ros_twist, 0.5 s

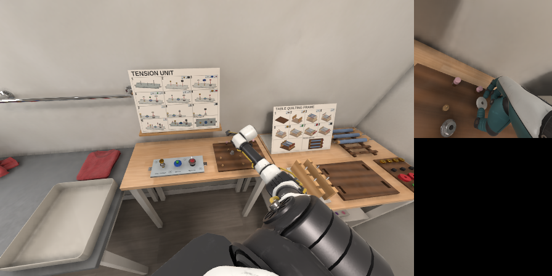R 454 -619 829, 0 0 -100, 69 -72 0, 14, tips 17 27 106, 17 66 108, 6 44 64, -10 41 58, -22 41 52. Base. Head -37 41. Camera 69 -57 1483, 59 -45 -67, -60 -80 1

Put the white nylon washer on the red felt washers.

twist: {linear: {x: 0.016, y: 0.185, z: 0.045}, angular: {x: 0.00, y: -0.01, z: 0.22}}
gripper: {position: 0.013}
thumb: {thumb_x: 0.000, thumb_y: -0.005, thumb_z: 0.002}
index: {index_x: 0.001, index_y: 0.002, index_z: -0.001}
middle: {middle_x: 0.000, middle_y: -0.002, middle_z: 0.006}
ring: {ring_x: 0.000, ring_y: 0.001, ring_z: 0.003}
little: {little_x: 0.001, little_y: 0.000, little_z: 0.003}
cmd_vel: {linear: {x: 0.000, y: 0.000}, angular: {z: 0.000}}
head: {pan: 0.00, tilt: 0.00}
